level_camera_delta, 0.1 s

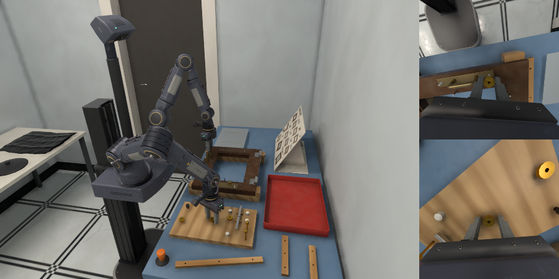R -35 872 941, 0 100 0, -73 0 69, 39. L -43 792 1466, 0 100 0, 49 0 87, 24. Base. Camera 907, -2 45 89, 100 5 0

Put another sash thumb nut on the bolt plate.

R500500500500500500473 L500500500500500500488 B500500500
